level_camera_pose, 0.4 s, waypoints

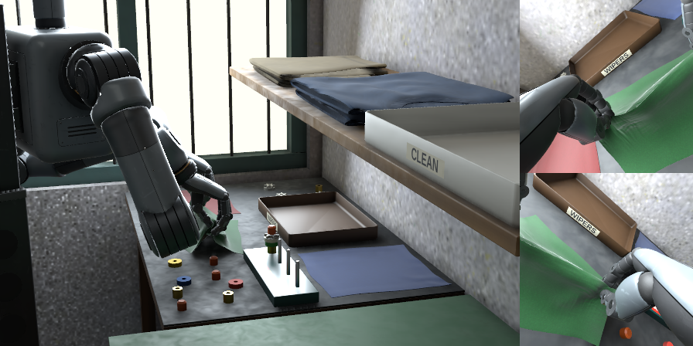R -120 575 1708, -1 100 0, 97 1 22, 0, tips 19 50 117, 25 62 125, 6 60 126, -13 51 121. L -165 565 1887, -1 100 -1, -97 -1 -23, 0, tips 18 -54 117, 25 -62 124, 6 -62 123, -14 -58 121. Base. Camera 633, 0 26 97, 100 1 0
R470644677499600500597501522000t500500500i500500500m500500500r500500500 L459641722499600499403499477000t500500500i500500500m500500500r500500500 B500500500

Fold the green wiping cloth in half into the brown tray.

R473638678500600500598500522000t504525484i497469485m500482492r500501500 L461635723499600499403499477000t505474482i498527488m500511495
